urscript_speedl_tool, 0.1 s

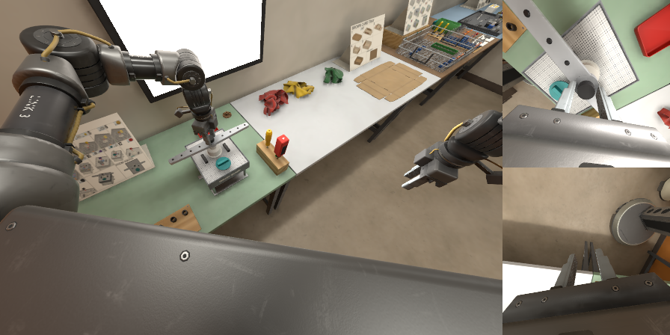R 488 463 234, 0 100 0, -56 0 -83, 35. L -173 542 472, 0 100 0, 25 0 97, 39. Base. Camera 1599, 0 86 52, 100 0 0

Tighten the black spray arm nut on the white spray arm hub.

speedl(in_tool([0.000, 0.000, 0.000, 0.00, 0.00, 0.00]), a=5) # right
rq_move(173) # right
speedl(in_tool([0.001, 0.002, 0.003, 0.00, 0.00, -2.01]), a=5) # left
rq_move(164) # left
set_base([0.000, 0.000, 0.00])
